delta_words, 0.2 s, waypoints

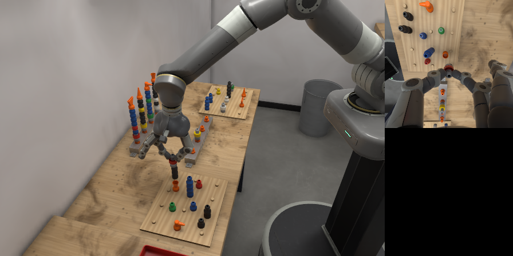R -81 689 781, -5 100 1, -96 -5 28, 12, tips 0 -19 176, 30 98 175, 0 17 178, -30 107 171. Base. Camera 840, -1 60 80, 100 2 0

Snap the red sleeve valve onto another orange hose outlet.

R right 20 up 2 away 49 tipaway 0 close 12t500507497i500499501m500489496r500501500 B500500500
